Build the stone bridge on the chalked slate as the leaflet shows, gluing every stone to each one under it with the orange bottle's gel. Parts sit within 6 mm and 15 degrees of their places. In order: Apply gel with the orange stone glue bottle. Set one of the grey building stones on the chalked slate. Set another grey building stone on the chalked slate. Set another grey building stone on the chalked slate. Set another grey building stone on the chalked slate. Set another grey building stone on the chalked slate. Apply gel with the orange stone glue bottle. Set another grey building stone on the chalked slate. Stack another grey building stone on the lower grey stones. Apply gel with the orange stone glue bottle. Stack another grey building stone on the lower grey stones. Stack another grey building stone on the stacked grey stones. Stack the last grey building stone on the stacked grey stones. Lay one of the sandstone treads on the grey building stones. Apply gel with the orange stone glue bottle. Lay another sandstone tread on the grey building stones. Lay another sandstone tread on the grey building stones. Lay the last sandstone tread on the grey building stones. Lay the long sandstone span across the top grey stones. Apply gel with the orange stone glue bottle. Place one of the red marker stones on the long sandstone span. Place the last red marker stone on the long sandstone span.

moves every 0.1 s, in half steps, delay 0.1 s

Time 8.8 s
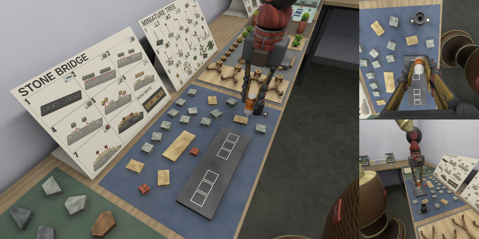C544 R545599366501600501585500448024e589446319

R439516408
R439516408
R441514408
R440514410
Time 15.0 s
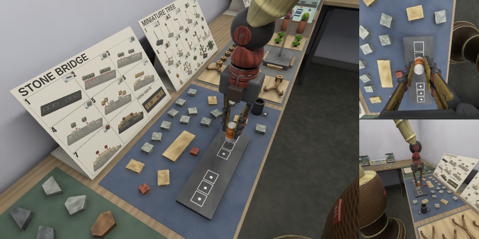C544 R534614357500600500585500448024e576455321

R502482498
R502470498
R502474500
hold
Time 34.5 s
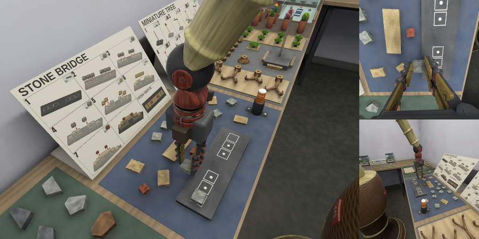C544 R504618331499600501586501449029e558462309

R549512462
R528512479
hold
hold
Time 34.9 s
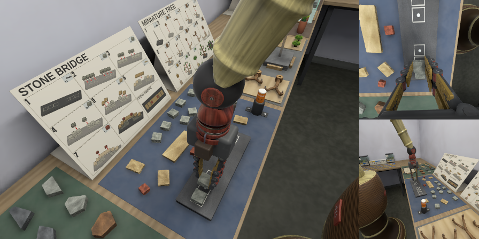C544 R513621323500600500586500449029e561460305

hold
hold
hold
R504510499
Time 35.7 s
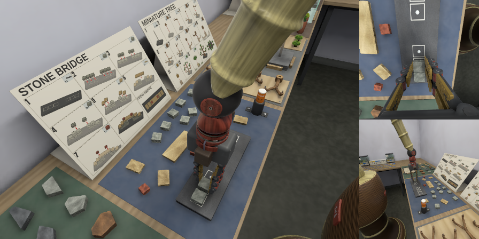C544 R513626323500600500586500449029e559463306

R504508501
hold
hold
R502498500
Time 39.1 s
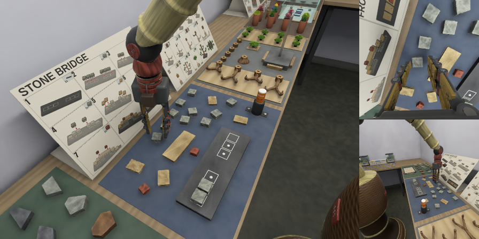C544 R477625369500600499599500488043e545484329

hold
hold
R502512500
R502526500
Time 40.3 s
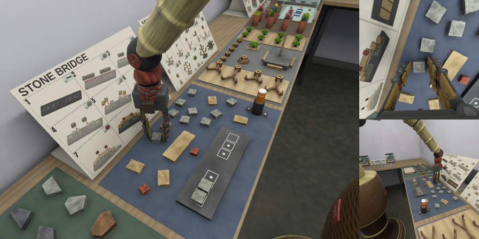C544 R477630369500600500599500489043e543488330

hold
hold
hold
hold
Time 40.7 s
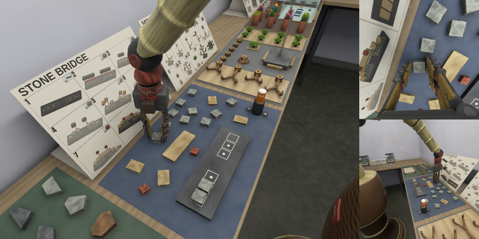C544 R477631369500600500599500489031e543488330

hold
hold
R504492501500500500493
R504474501500500500504
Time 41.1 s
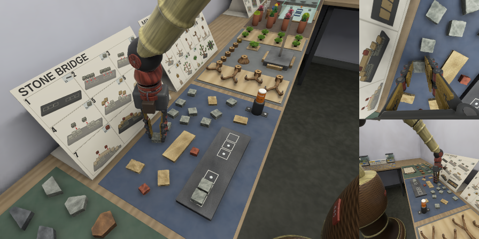C544 R477631369500600500599500489029e543488330

R504452499500502500500
R517432485500510500500
R536428468500518500500
R560450446500522500500
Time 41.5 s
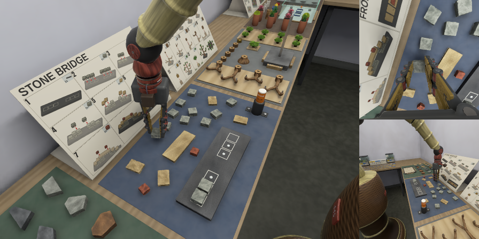C544 R478623368500600500599500486029e546481328

R577482430498522500500
R587502422498522498500
R584504423498522498500
R585504421498522500500
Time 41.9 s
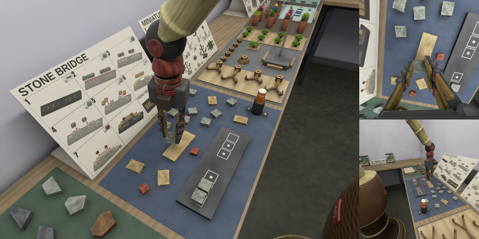C544 R493617355499600501596501470029e555468320

R584504423498522500500
R582504425498522500500
R575508432498520498500
R558514449498516498500
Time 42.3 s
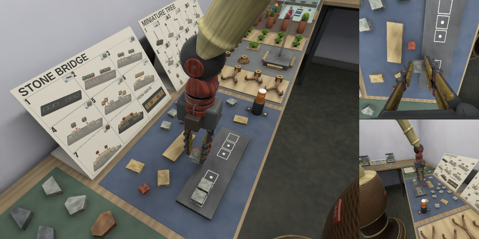C544 R509618339499600501590501455029e562461312

R536514470498510500500
R516508489
R507500497
hold
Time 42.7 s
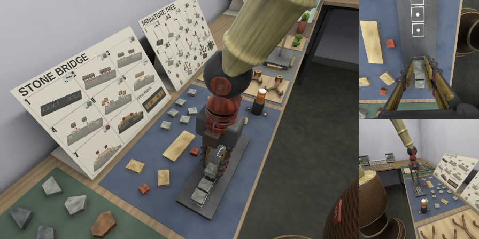C544 R518621331499600500586501448029e564460309

hold
hold
R502510500
R502522500
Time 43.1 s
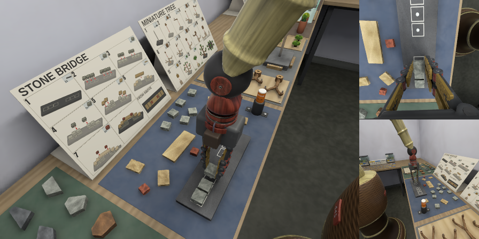C544 R518621331499600500586501448029e564459309

R502528500
R502520500
R504514501
R504508501
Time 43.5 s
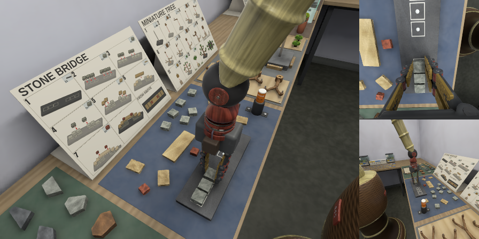C544 R518627331500600500586500448029e561463311

hold
R502502500
hold
hold
R502498500
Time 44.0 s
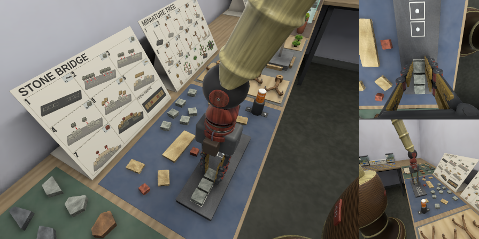C544 R518627331500600500586500448029e561464311

hold
hold
hold
R502496500
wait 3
R504496501500500500514
hold
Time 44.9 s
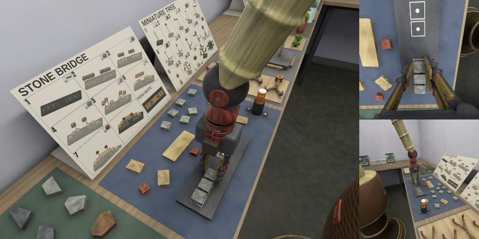C544 R518627331499600500586500448029e561464311

hold
hold
hold
hold
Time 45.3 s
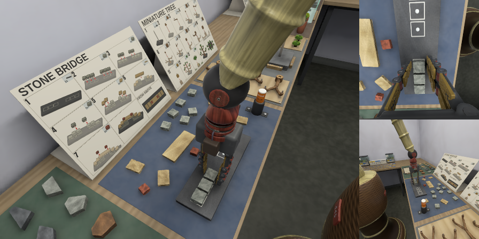C544 R518627331500600500586500448043e561464311

R502494500
R502480500
R503464507
R502454533500498500500
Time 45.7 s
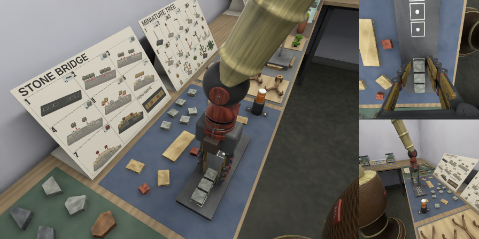C544 R518624331500600500586500448043e563461310

R503458562500496500500
R503478588500494500500
R505498600500492498500
R504508606500492498500
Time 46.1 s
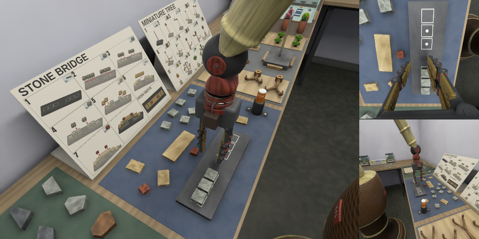C544 R518619347500600500588500452043e566461318

R502510606502494500500
R504508604502494500500
R504508602502492500500
R503508598502492500500
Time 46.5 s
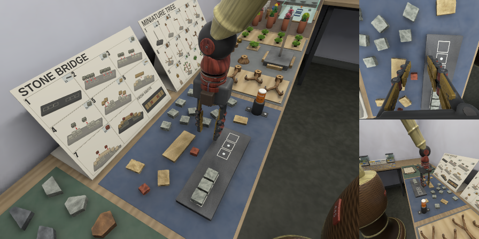C544 R519622369500600499590500457043e566467330

R503508588
R503508563502496500500
R502510537
R502504514
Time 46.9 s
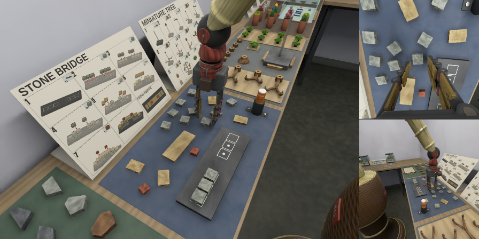C544 R519624383500600499591500459043e566471337

hold
hold
hold
hold
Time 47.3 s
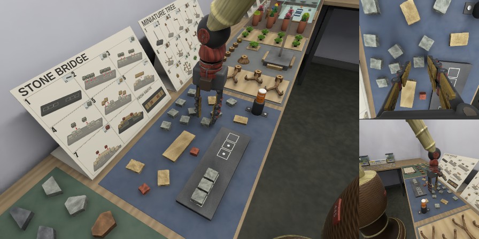C544 R519625384500600500591500460043e566472338

hold
R500498498
R499496496
R501496496
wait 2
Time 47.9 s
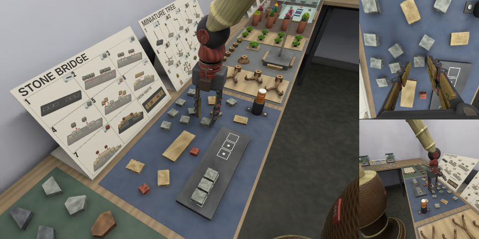C544 R519625383500600500591500460043e566472338

R502500500
R502514500
R504526501
R504528501
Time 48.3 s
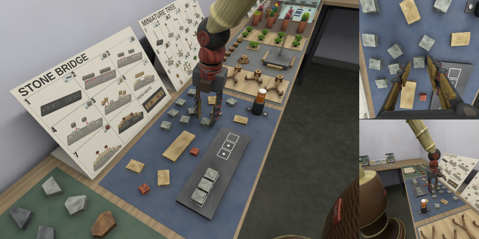C544 R519627384500600500591500460043e565473338

R502518500
R502506498
R502500498
hold
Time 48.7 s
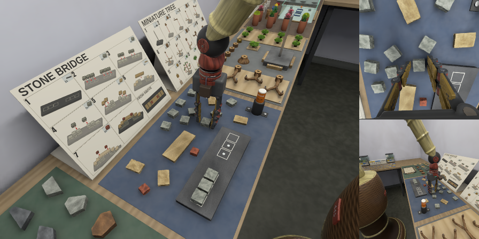C544 R519631384500600500591500460043e564476340

hold
R500496498500500500480
hold
hold
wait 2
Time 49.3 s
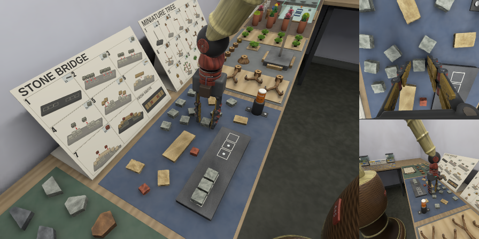C544 R519631384500600500591500460042e564476340

hold
hold
hold
hold
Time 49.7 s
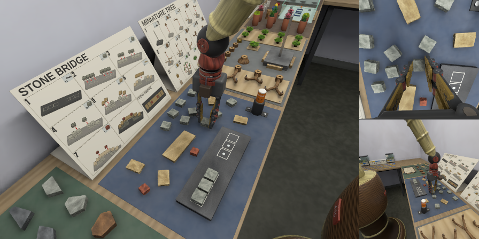C544 R519631384500600500591500460029e564476340

R502498498502500500493
R502488498502500500504
R502472498500500500500
R503450492500502500500
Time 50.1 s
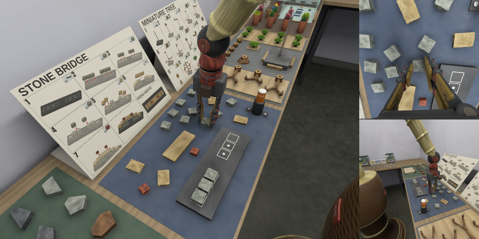C544 R519629384500600500591500460029e565474339

R508432479500504500500
R514440454500506500500
R521468427500508500500
R528496407498510500500
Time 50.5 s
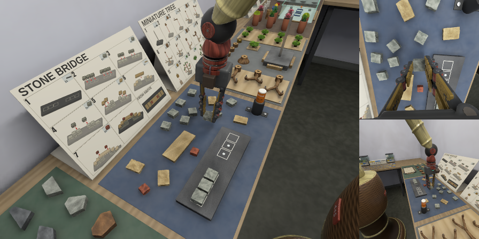C544 R522618375499600501590501456029e569465331

R529504402498510500500
R526504407498508500500
R527506413498508500500
R522506431498506500500
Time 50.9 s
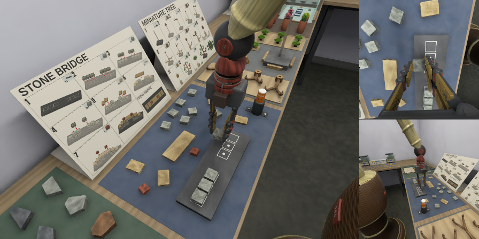C544 R527620356500600501587501450029e571460322

R516506454498504500500
R508504477
R506502491
hold
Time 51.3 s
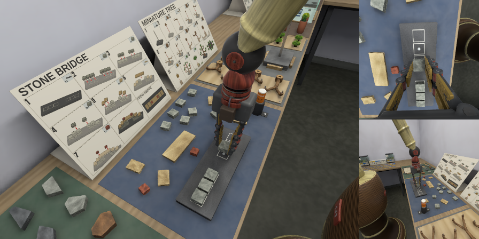C544 R529621349500600500586500448029e571460319

hold
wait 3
R502498502
hold
hold
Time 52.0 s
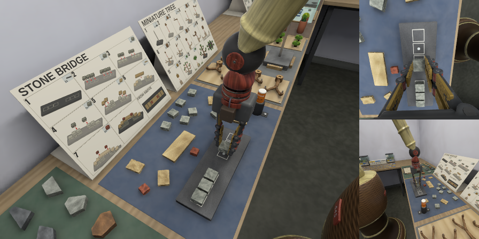C544 R529621349500600500586500448029e570460319

hold
R502508498
R502522498
R502526498500502500500
R502520498
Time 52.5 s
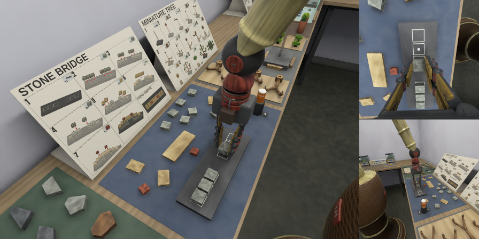C544 R529625349500600500586500448029e568462321

R502512500
R504508501
R504504501
hold
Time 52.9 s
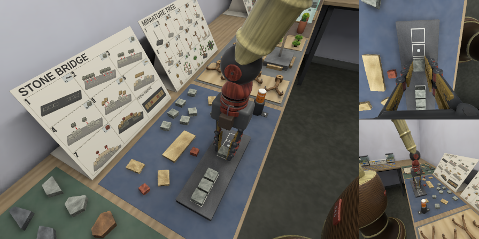C544 R529627349500600500585500448029e567464322

hold
R502498500
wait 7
R502496500500500500514
hold
hold
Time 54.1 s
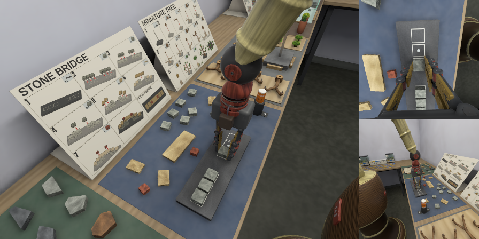C544 R529627349500600500585500448029e567464322

hold
hold
hold
hold
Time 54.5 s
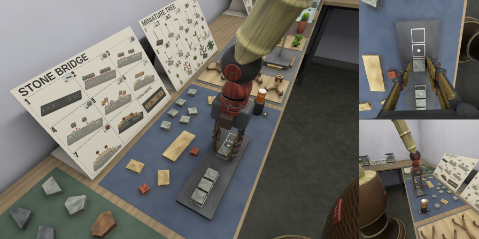C544 R529627349500600500585500448043e567464322

hold
R502494498
R502478498
R503462507500504500500
R504454537500512502500
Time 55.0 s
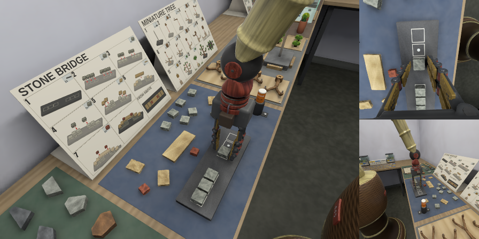C544 R529625349500600500585500448043e568463321

R506460570500522500500
R506480596500526500500
R503500608500526500500
R503512612500526500500
